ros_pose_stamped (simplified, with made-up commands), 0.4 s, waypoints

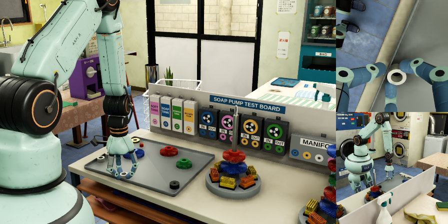R 346 73 774, -1 0 -100, 99 -11 -1, 25, tips 0 -18 145, 20 9 146, -20 9 146. Base. Camera -434 -653 1359, 78 53 -33, 56 -83 -2
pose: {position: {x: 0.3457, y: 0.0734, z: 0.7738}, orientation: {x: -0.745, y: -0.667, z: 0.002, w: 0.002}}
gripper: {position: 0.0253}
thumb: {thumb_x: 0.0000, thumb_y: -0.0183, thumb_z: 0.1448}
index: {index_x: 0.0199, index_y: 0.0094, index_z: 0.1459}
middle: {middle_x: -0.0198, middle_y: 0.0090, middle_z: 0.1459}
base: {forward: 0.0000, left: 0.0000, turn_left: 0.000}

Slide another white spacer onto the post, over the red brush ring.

pose: {position: {x: 0.3481, y: 0.0689, z: 0.8242}, orientation: {x: -0.756, y: -0.654, z: 0.002, w: 0.002}}
gripper: {position: 0.0103}
thumb: {thumb_x: 0.0000, thumb_y: -0.0183, thumb_z: 0.1454}
index: {index_x: 0.0135, index_y: 0.0075, index_z: 0.1439}
middle: {middle_x: -0.0136, middle_y: 0.0075, middle_z: 0.1439}
base: {forward: -0.0001, left: -0.0001, turn_left: 0.000}
